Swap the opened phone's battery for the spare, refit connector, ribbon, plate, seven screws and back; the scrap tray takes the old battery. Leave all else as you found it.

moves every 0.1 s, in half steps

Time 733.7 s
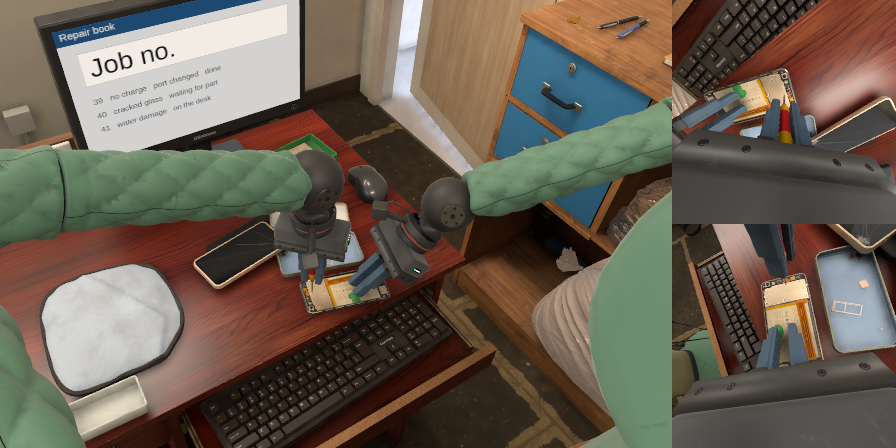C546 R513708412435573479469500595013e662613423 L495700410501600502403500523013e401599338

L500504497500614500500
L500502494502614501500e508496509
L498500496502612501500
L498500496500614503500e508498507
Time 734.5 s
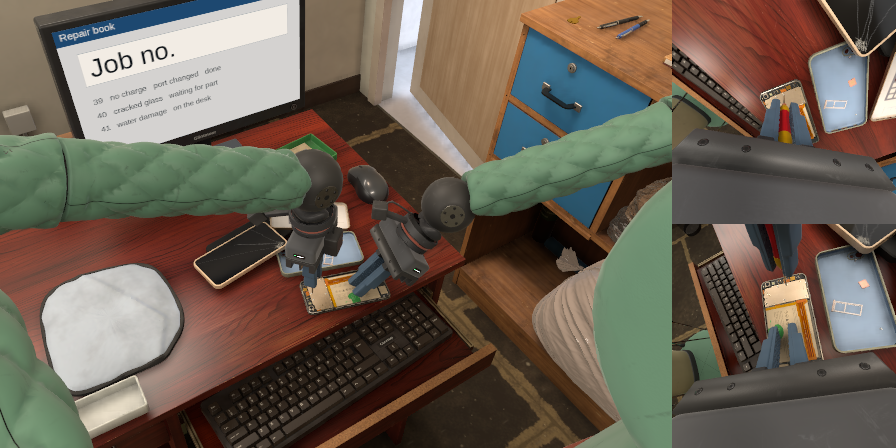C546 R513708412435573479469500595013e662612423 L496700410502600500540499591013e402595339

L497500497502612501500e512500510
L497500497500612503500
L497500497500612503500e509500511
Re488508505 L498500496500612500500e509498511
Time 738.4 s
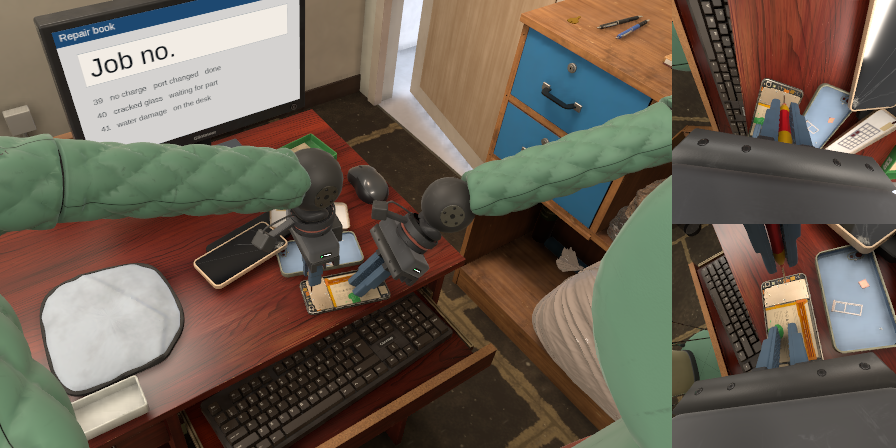C546 R513708412435573479469500595013e662612423 L495699410501600501460499592013e402595339

L498496499498388499500e502518501
L498496499498388499500
L498496499500388500500e502516501
L498498496500386500500
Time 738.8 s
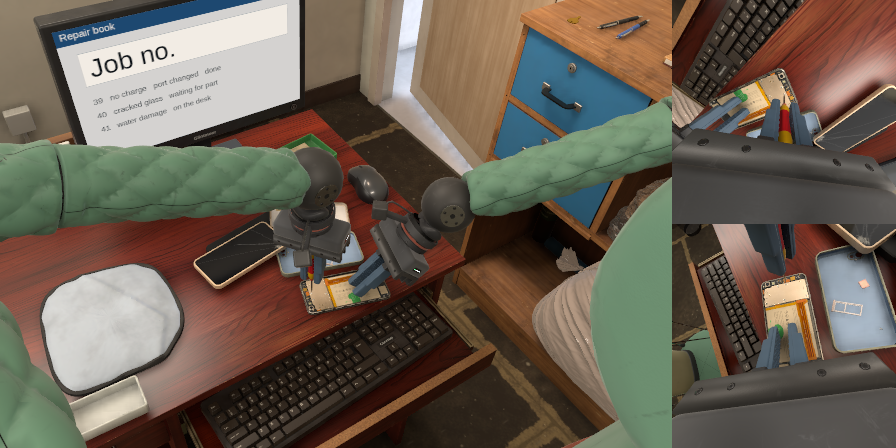C546 R513708412435573479469500595013e662612423 L495699410501600501406501535013e401597338

L500498497500386500500e503516503
L500500497498386499500
L498496499500386500500e500516500
L497498497500388500500
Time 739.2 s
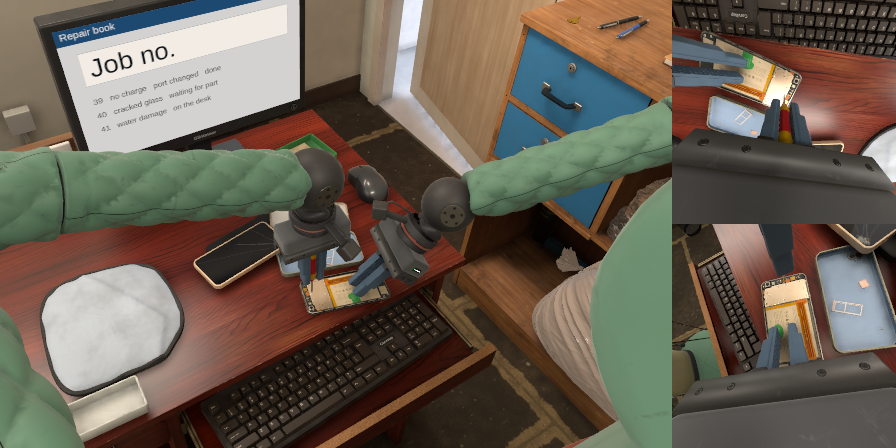C546 R513708412435573479469500595013e662612423 L495699410500600501416500445013e401600337

L500496497500388500500e503518503
L500498497500392500500
L500498497500428500500
L500500497500470500500
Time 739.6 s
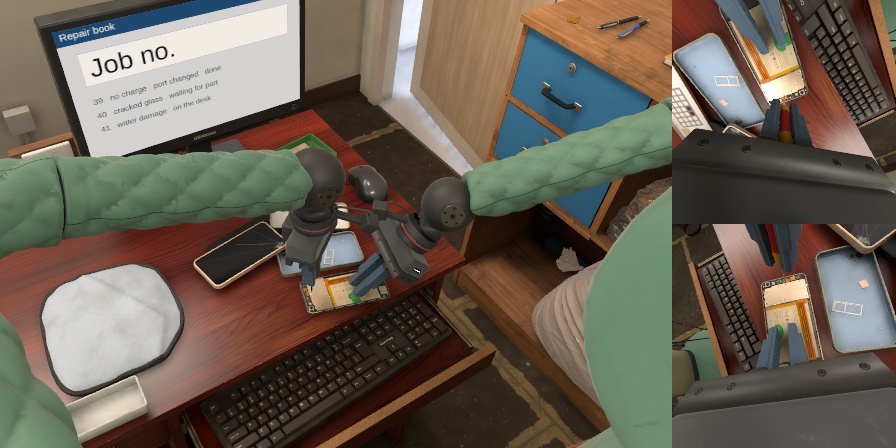C546 R513708412435573479469500595013e663613423 L495699409499600500469500405013e400603337

hold
L500500497
L498500499
L498500499502500501500
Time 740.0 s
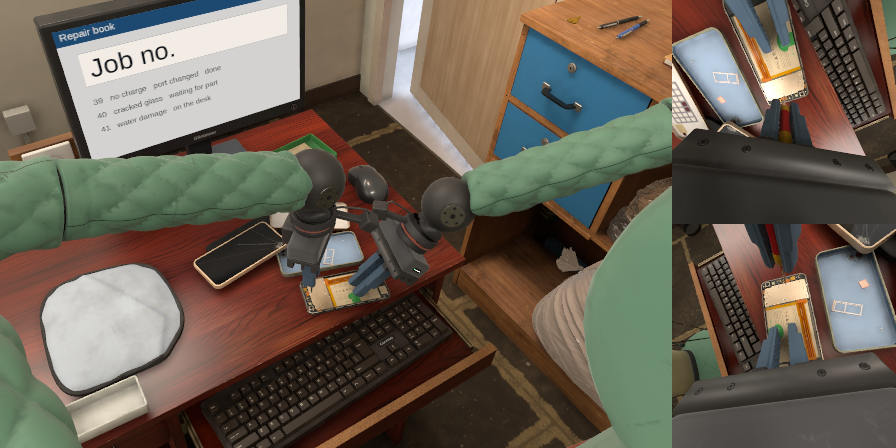C546 R513708412435573479469500595013e663613423 L495699409499600500474500403013e400603337

L501500498
hold
hold
hold
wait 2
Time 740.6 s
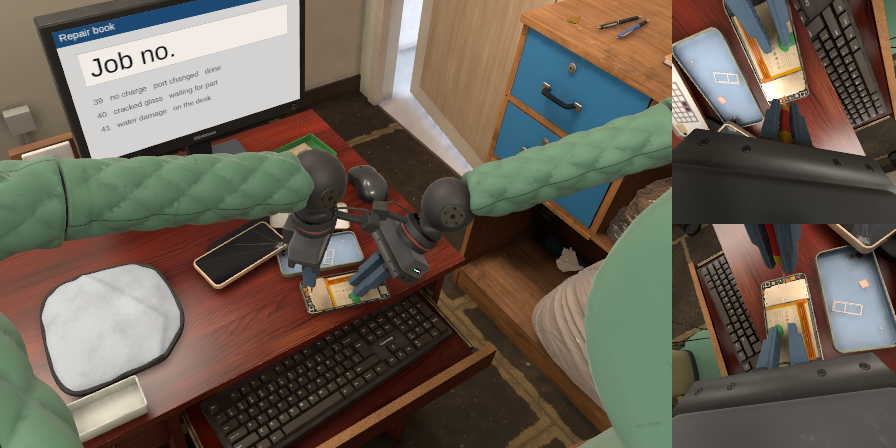C546 R513708412435573479469500595013e663613423 L495700409498600501474500403013e401603337

L498502499500546500500
L498504499500590500500e508500507
L498504499500610500500
L498504499500614500500e506492508
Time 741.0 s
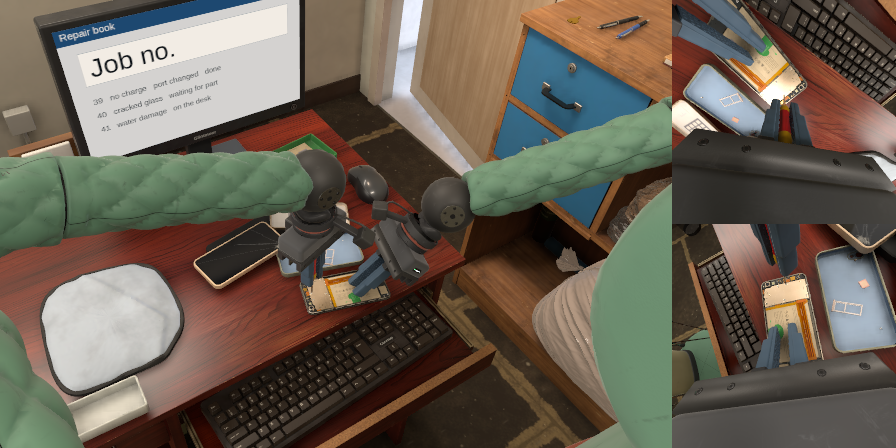C546 R513708412435573479469500595013e662612423 L495700410499600501430500428013e401602337

Re490510505 L500504497500614500500
L500504497502612501500
L500504497502616501500
L500504497500612500500e506502505
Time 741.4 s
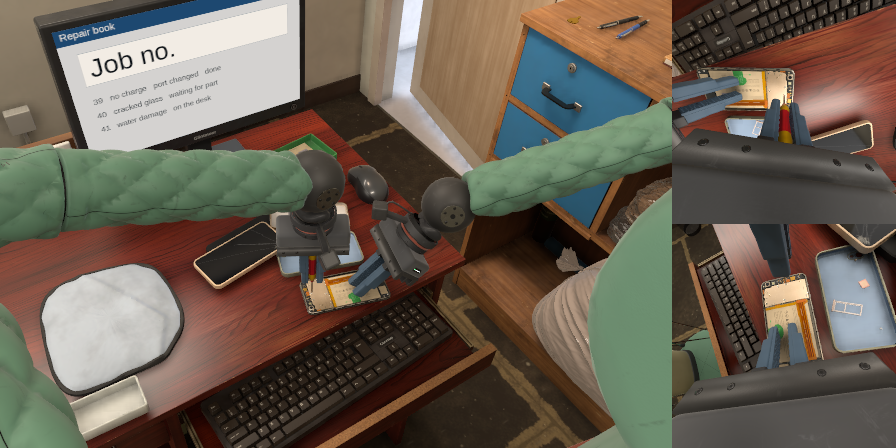C546 R513708412435573479469500595013e663613423 L495700410500600502400500503013e401599338

Re488508505 L500504497500614500500
L500504497500614500500e508494509
L498504496502612501500
L497504497502614501500
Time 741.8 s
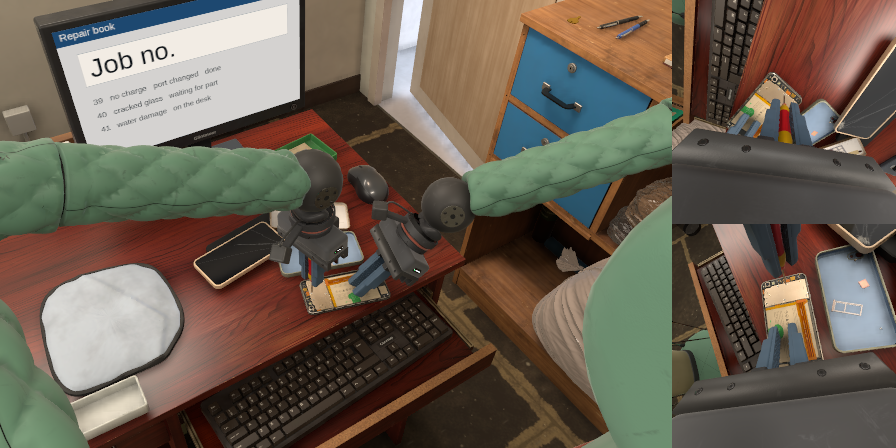C546 R513708412435573479469500595013e663613423 L495700410502600501435500576013e401596338

L497504497500612503500e509502511
L498504499502612501500e514498512
L498504499502614501500
L498504499502614501500e508504509
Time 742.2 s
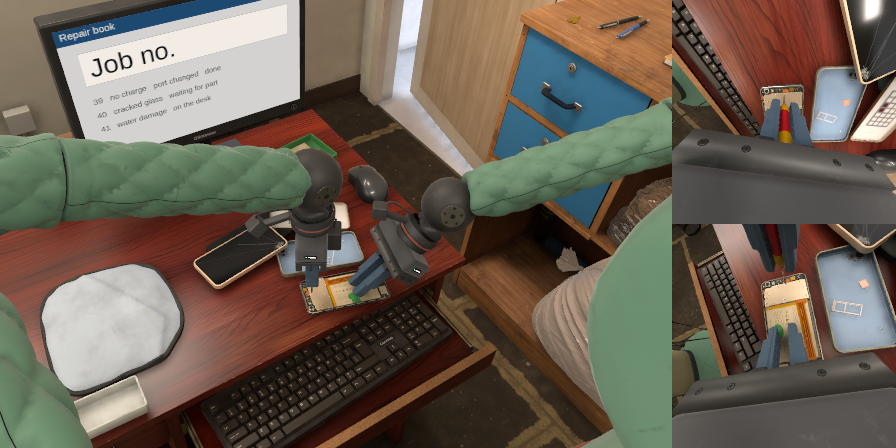C546 R513708412435573479469500595013e663613423 L495700409502600499510500599013e402595339

Re488506505 L498504499502614501500e509498508
L498504499503614500500
L500504497501612498500e508502507
L498504499500612500500
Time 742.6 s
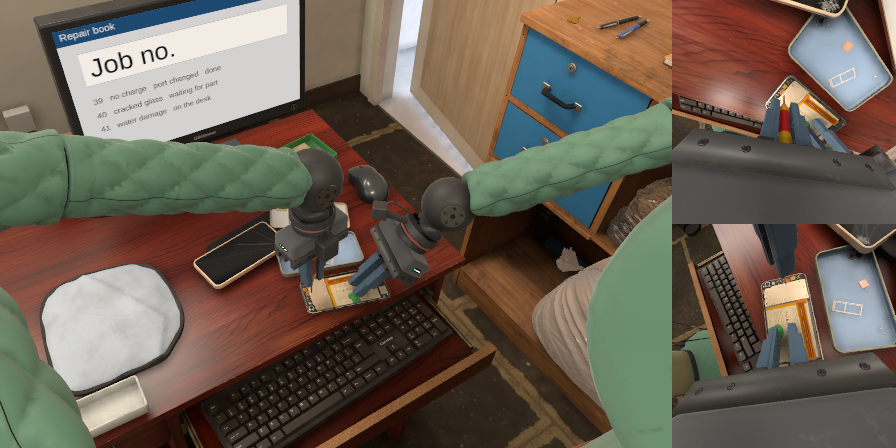C546 R513708412435573479469500595013e663613423 L495700409501600499580500560013e403593340

L498504499502612501500e511500509
L498504499503614500500
L498504499501610498500e505506507
L498504499501574498500
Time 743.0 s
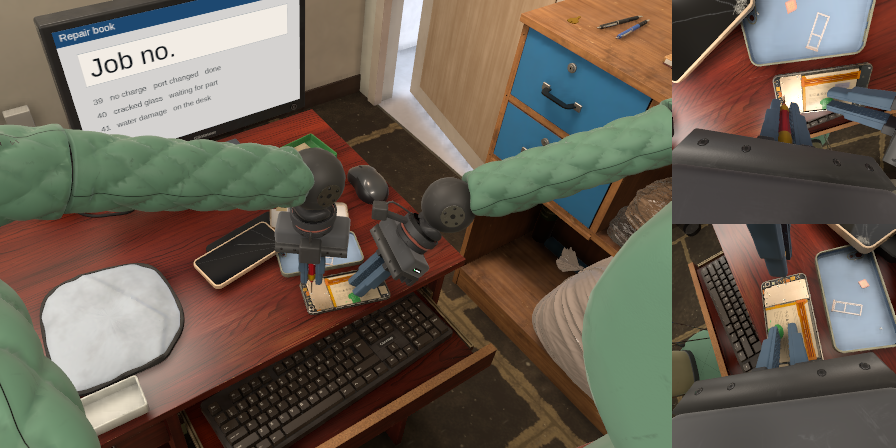C546 R513708412435573479469500595013e663613423 L495700409500600499600500492013e404592341

L500504497501528498500
hold
hold
hold
L500498497
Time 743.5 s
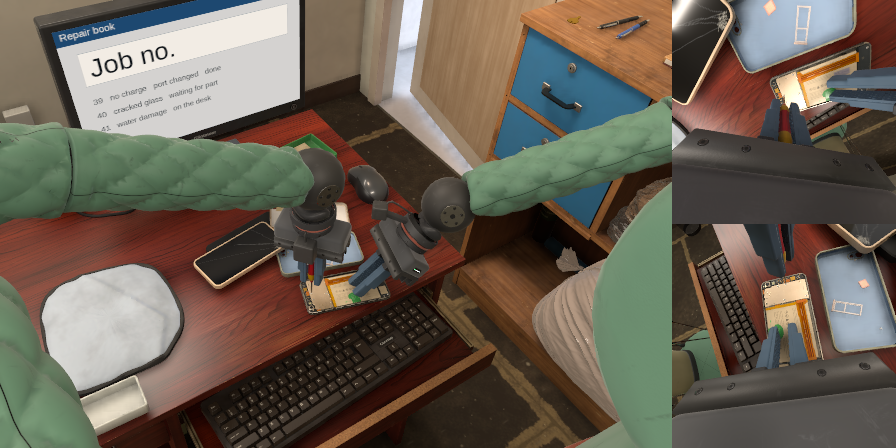C546 R513708412435573479469500595013e662612423 L495700409500600499596500470013e404591341

L500494497500492500500
L500494497500454500500
L500494497500412500500e502510501
L500494497500390500500
